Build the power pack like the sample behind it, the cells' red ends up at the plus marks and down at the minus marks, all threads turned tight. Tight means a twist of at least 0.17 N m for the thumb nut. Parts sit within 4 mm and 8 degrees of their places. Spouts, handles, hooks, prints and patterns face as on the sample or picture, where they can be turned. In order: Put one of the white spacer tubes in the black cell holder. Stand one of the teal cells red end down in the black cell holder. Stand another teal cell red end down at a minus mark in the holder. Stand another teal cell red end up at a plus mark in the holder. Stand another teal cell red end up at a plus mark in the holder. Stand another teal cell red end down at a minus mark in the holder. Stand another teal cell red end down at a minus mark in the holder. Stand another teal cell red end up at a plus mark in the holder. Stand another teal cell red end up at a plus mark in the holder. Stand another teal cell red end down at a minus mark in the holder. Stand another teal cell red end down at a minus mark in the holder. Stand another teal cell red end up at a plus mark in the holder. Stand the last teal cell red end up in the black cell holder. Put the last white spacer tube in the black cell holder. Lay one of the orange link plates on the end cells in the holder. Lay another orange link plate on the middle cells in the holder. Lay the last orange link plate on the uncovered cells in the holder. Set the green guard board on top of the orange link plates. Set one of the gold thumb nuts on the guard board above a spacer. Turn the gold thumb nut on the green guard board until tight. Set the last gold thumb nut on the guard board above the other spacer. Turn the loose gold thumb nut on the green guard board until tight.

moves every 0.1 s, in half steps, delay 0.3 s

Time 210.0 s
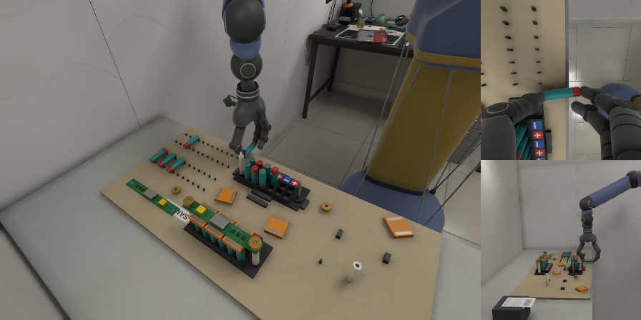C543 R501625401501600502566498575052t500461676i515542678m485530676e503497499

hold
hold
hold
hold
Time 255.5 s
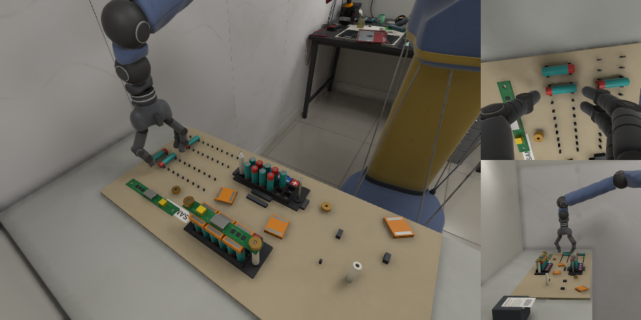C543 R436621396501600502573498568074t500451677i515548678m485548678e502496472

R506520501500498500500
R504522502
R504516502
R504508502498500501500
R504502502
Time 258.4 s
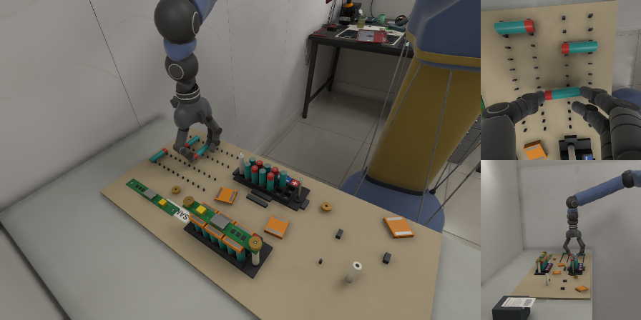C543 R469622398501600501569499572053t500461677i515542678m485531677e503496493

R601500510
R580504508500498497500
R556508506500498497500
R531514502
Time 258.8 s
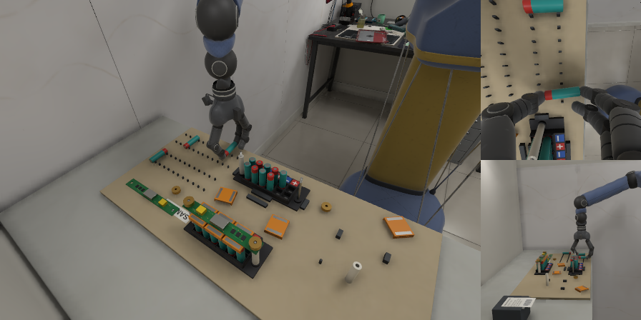C543 R489622400501600501567499574053t500461677i515542678m485531677e503497498

R513514501
R503510500
R501504502
R503500500
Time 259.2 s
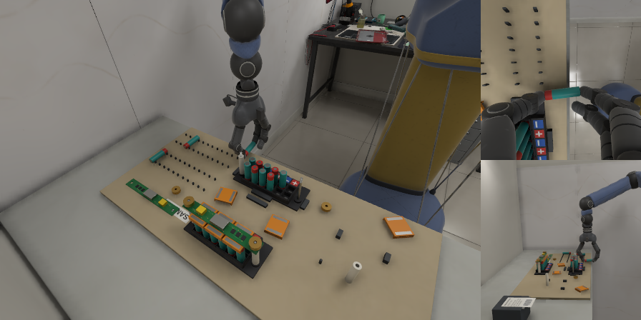C543 R501624401501600501566498575053t500461677i515542678m485531677e503498499

hold
hold
hold
hold
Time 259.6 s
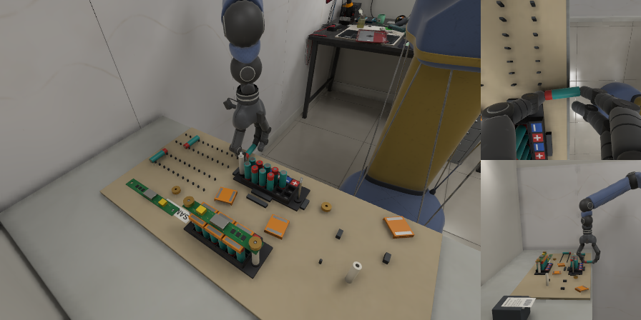C543 R501626401502600501566498575053t500461677i515542678m485531677e503498499

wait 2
Rt500504499i500493499
Rt500500499i500499500
Rt500498500i500501500m500502500
R503498500t500497500i500502500m500503500
Rt500496501i500503500m500505500
Rt500492501i500506500m500511501
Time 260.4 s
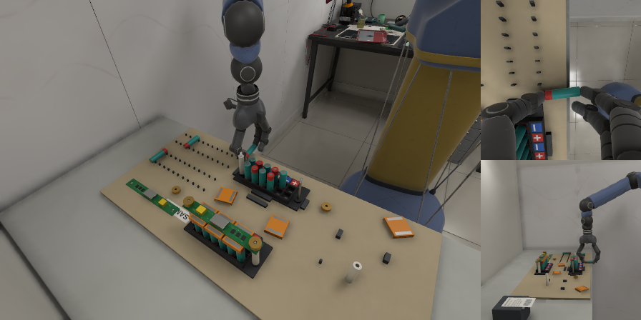C543 R501626401502600501566498575054t500460676i515543679m485531677e503498499

Rt500492501i500505500m500510501
Rt500492500i500501500m500508501
Rt500493500i500497500
Ri500496500
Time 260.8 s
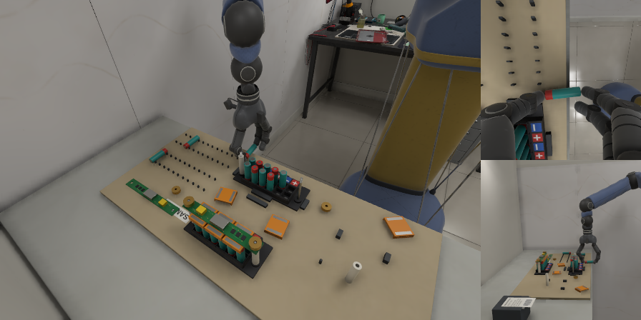C543 R502626401502600501566498575063t500457677i515548679m485539677e503498499

R501496502
R501490502m500501500
R503482500t500499500
R503476500t500503500
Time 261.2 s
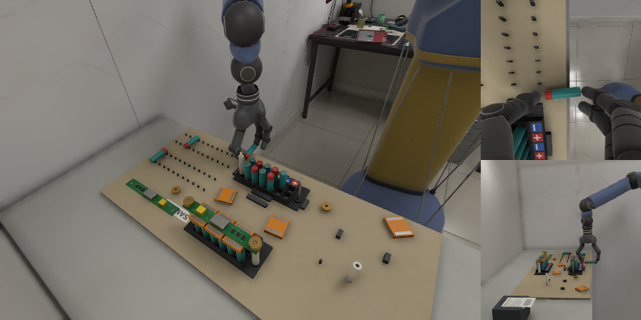C543 R502626401502600501566498575071t500452677i515546679m485544678e503498499

R503476500
R503480500t500503500
R503486500
hold
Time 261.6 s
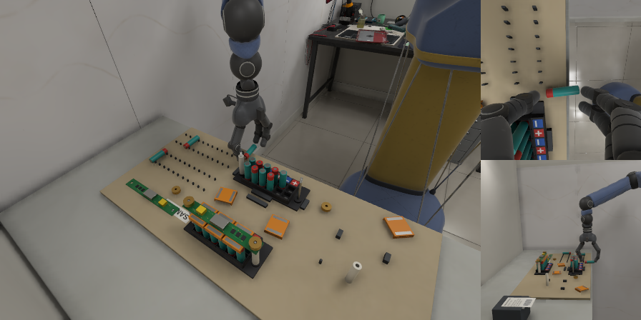C543 R501623401502600501566498575071t500451677i515546679m485545678e503498500

hold
hold
hold
hold
hold
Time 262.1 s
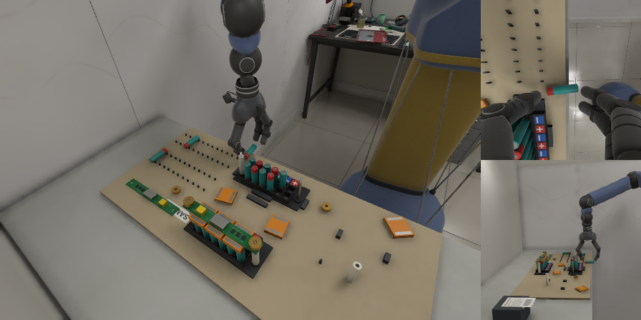C543 R501621401502600502566498575070t500453677i515546679m485545678e503497500

hold
R504496502497504502500t500508500i500491500m500492500
R504496505492508503500t500512500i500488500m500488500
R505494511486514505500t500512500i500487499m500488500
R507494512479522505500t500512500i500487499m500488500
R509496516476526505500t500501500i500498500m500499500
R507496517475528506500t500504499i500496499m500497499
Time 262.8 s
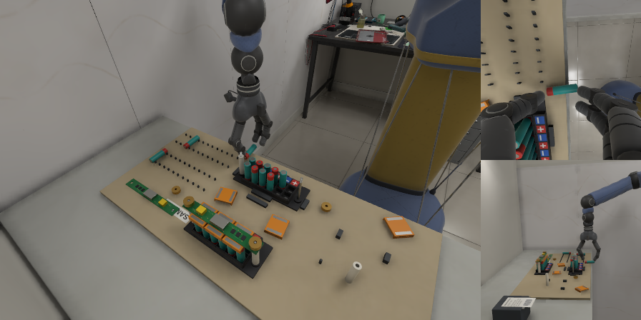C543 R502621402500600498569501572053t500462677i515537679m485537678e504498503

R506494515474528509500t500504500i500497500m500496500
R508494514474528509500i500495500
R508496514473528507500t500505500i500496500m500496500
R509496516471528508500t500502500i500499500m500499500
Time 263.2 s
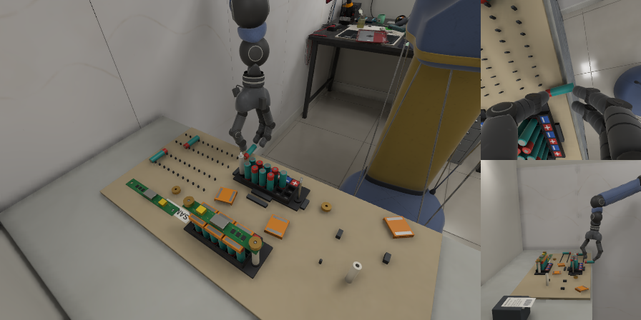C543 R502620404493598481581516556039t500468676i515530678m485530678e507503520

R509496516472528506500t500506498i500496499m500496499
R509498516471526504500t500502500i500499500m500499500
R506500515470524502500t500505499i500496499m500496499
R506502515468524501500t500500501i500500501m500499500e546526580
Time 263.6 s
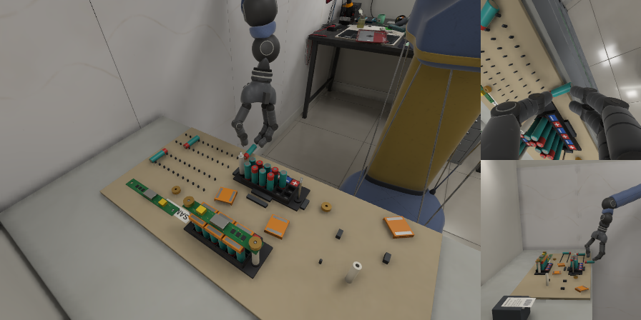C543 R503620407481592465589531533030t500473677i515526678m485526678e513508538

R508504514466522498500t500498501
R508506514465520496500m500501501
R508506514465520496500t500498500
R508506514466520498500e534500550
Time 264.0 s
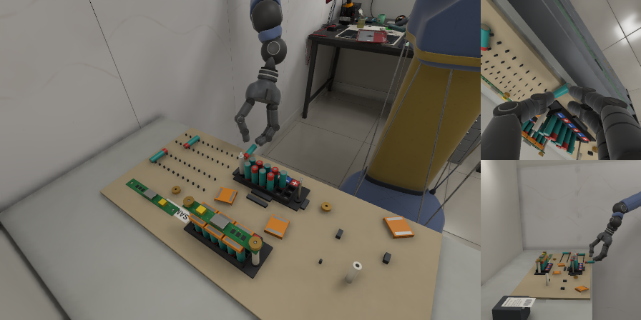C543 R504620409472582450593536507024t500477676i515523678m485523677e521512554

R508506514466520498500e518480529
R508506514463520497500e506476508
R508506511463520497500e495484494
R508508511465518496500e485490479
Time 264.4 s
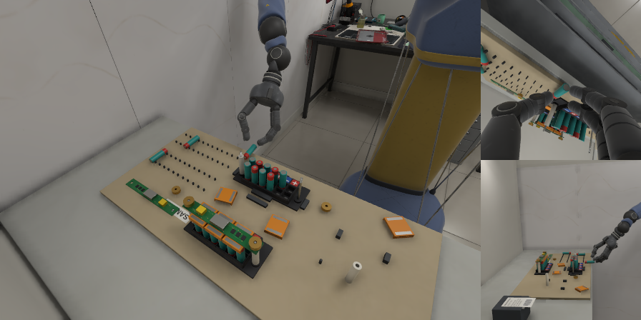C543 R505622412465569437593532484027t500475677i515524678m485525678e529515566

R504508509464514494500e475492466
R505508506464512494500e469502454
R505510504464510494500
R503508500463510493500
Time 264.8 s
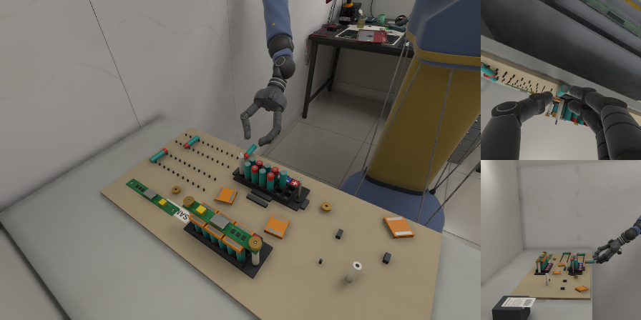C543 R506623414458553427591521463027t500474676i515524678m485525678e529511566

R503510500461508491500
R504510499463508493500
R504510499463508493500
R504510499463508493500
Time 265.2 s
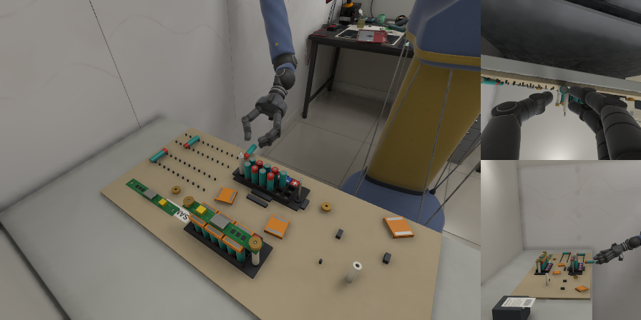C543 R506625415454533417588501452027t500474676i515524678m485525678e519513550

R505508496468508494500e469560404
R505506494476506495500e485554435
R504504495480504497500e493548456
R504502495483504497500e500548473
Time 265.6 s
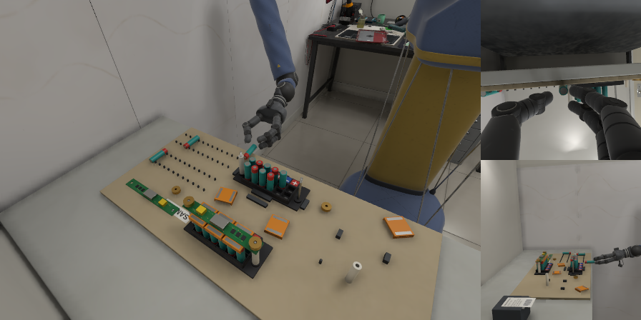C543 R506627415451517414585485449027t500474676i515524678m485525678e512519533

R500502490485504496500e504542492
R496500488488502497500e507536500
R496500491489500498500e508530504
R497498492492500499500e507524502
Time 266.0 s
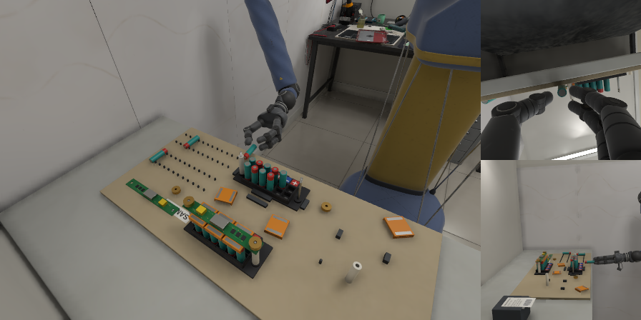C543 R506628414449507414582475449027t500474676i515524678m485525678e510529524

R498498494494500499500e504516502
hold
hold
hold
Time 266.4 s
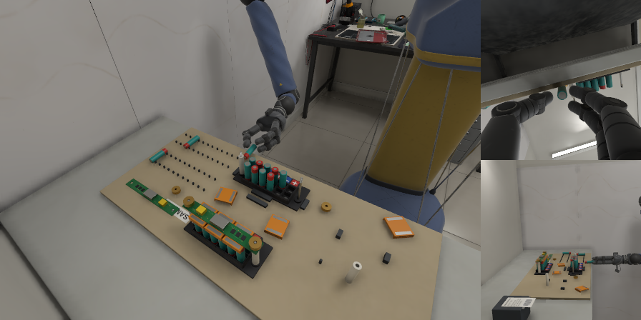C543 R504628411449501414582469451027t500474676i515524678m485525678e512536525

R503496500
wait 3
Rt500505500i500494500m500495500
hold
Rt500505500i500494500m500494500
Rt500505500i500494500m500494500
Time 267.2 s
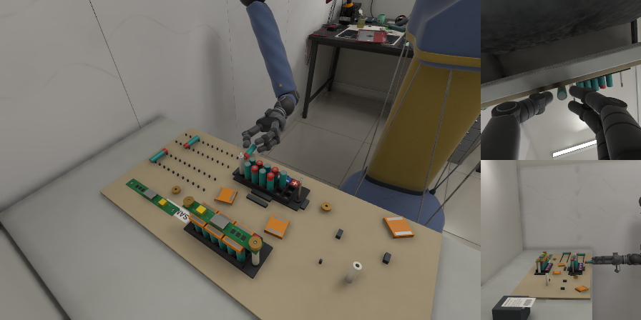C543 R504628411449501414582469451027t500475676i515524678m485524678e512536525

Rt500505500i500494500m500494500
Rt500505500i500494500m500494500
Rt500499500i500499499m500494500
Rm500494500
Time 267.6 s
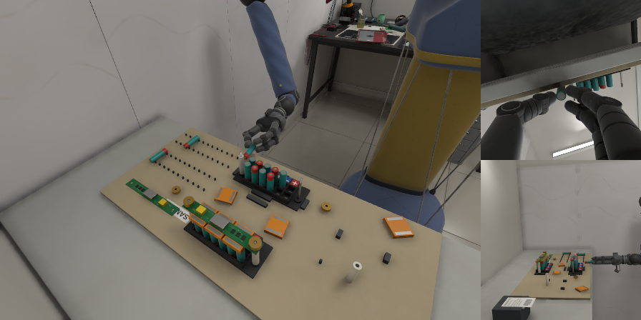C543 R504628411449501414582469451013t500481677i515517679m485517678e512536525

Rm500494500
Rt500505499i500496499m500498499
Rt500509497i500493498m500497498
Rt500512496i500490497m500496497
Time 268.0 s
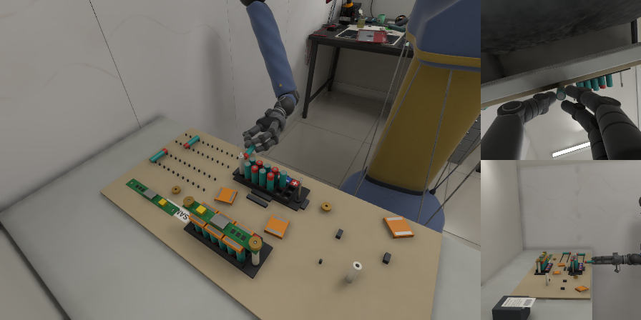C543 R504628411449501414582469451010t500480677i515516679m485510679e512536525

hold
Ri500489496
R503494500t500507497i500488496
R503490500
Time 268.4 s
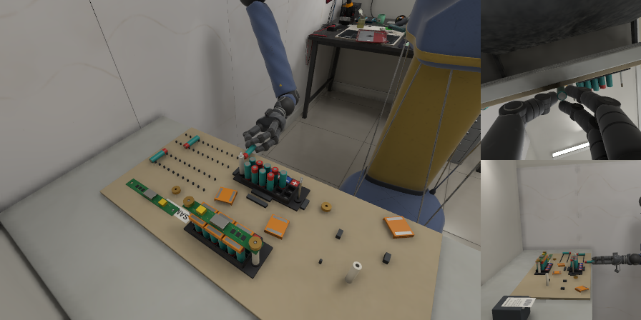C543 R504628411449501414582469451004t500484676i515516679m485506676e512536525

R503482500
R503470500
R503460500
R502454499502500499500
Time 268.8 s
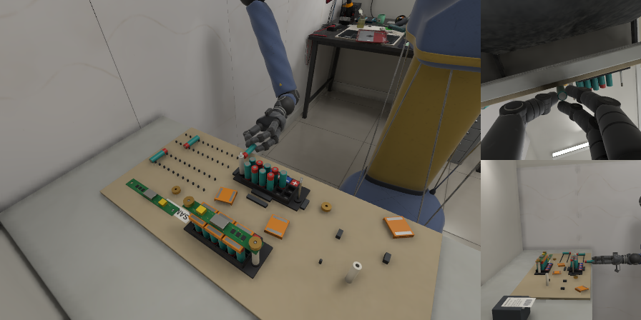C543 R504627411449501414582469451003t500485676i515516679m485505676e512535525

R504454492509500499500
R504452482516498498500
R507452473524496495500
R511452465531496492500
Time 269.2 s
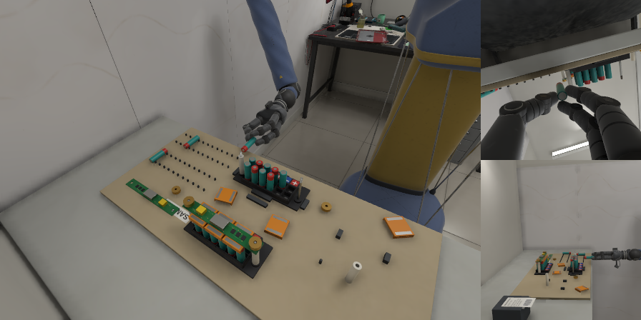C543 R504619411448502414581469450003t500485676i515516679m485505675e512530530

R513454461536496491500
R512458462534494492500
R510458463534494492500
R510462466531496492500
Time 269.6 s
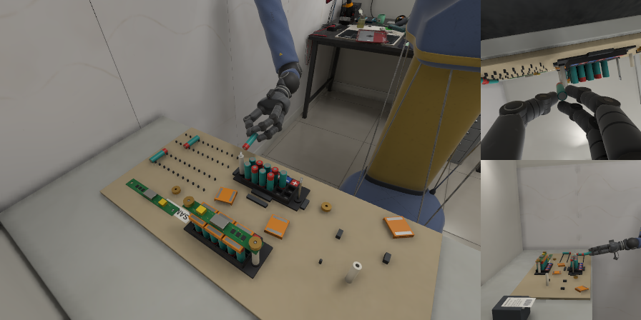C543 R506610404450520416581476446003t500485676i515516679m485505675e515516542

R509464469529496492500
R509466469529494492500
R508472470529494492500
R509476471529494492500
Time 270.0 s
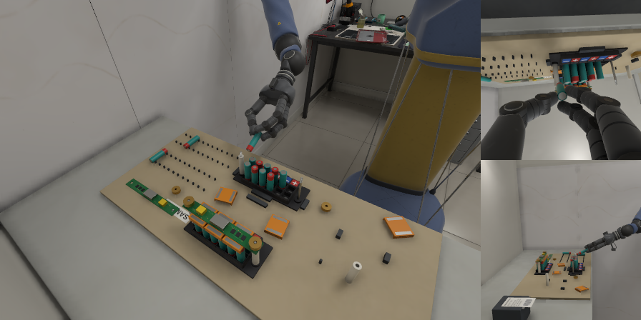C543 R508603396454542422581485444003t500485676i515516679m485505675e520507552

R509480469529494492500
R510482466529492492500
R511484465531492492500
R512484462535492490500
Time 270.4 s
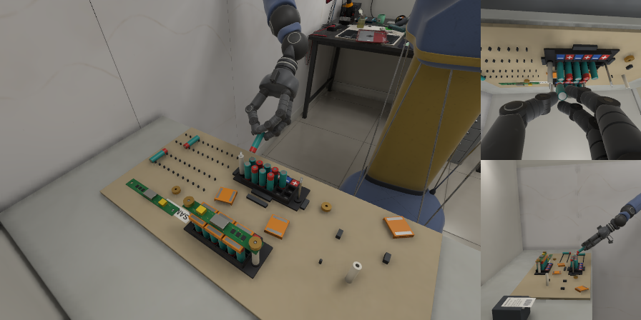C543 R509598389459558430583491444003t500485676i515516679m485505675e520505552

R511484457536492489500
R511486455538490487500
R511488455538490487500
R514490455537490486500
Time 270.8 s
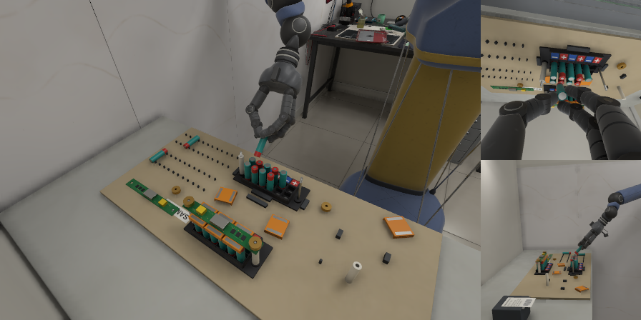C543 R510595382468575442586497448003t500485676i515516679m485505675e513508538

R516492454537488486500
R515494452537488486500e478490365
R515494452534488485500i500487495m500499500e486470365
R513496453534488485500e492458370
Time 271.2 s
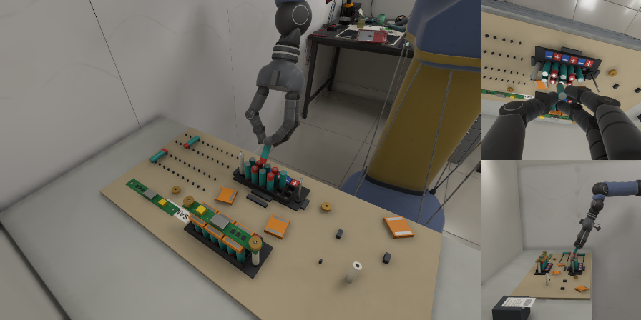C543 R512593373480590461589501455003t500485676i515516679m485505675e505511513

R514498455533486484500
R513500453533486484500
R511508457531488485500e516420369
R509514464523490488500e520424391
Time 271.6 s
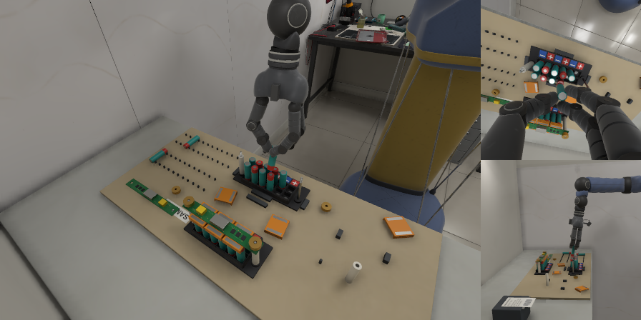C543 R514593363493598483593500463003t500485676i515516679m485504675e502506485

R507528475519492491500e520452411
R505544486509496496500e515472439
R503554498503500498500e510486463
R501540502500500500500e506490478
